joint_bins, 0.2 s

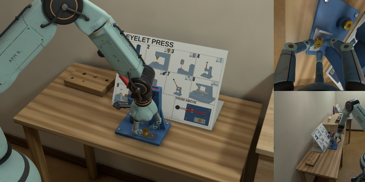R joints 54 40 106 39 30 -69, 319 -386 838, 22 6 -97, 92 -33 19, 30, tips 0 -23 147, 20 11 147, -20 12 146. Torso joints 279. Base. Camera -668 -692 1748, 77 26 -59, 29 -96 -4

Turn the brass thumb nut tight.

125 131 127 124 124 133 54 128 128 128 128 128 128 128 128 128 128 128 128 128
